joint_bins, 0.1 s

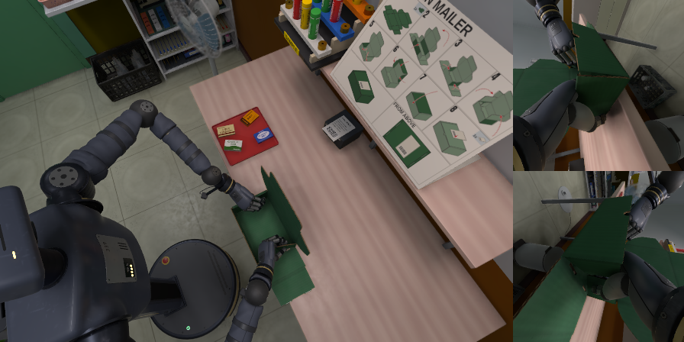R joints 12 37 -38 108 41 -35 -68, 520 -117 879, 75 -1 -66, 2 100 1, 4, tips 12 34 125, 21 54 127, 4 52 125, -13 54 121, -27 50 109. L joints 67 45 -109 104 4 -17 18, 518 87 869, 63 -4 -78, -1 100 -6, 15, tips 14 -34 124, 21 -65 125, 4 -63 125, -12 -65 121, -28 -66 109. Torso joints 778. Base. Camera 444 -242 1926, 11 39 -91, 90 -44 -7

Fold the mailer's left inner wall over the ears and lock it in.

126 132 131 133 135 130 130 36 129 124 128 128 130 126 128 130 128 128 130 128 128 131 128 128 128 128 128 128 128 128 54 128 128 128 128 128 128 128 128 128 128 128 128 128 128 128 128 128 128 128
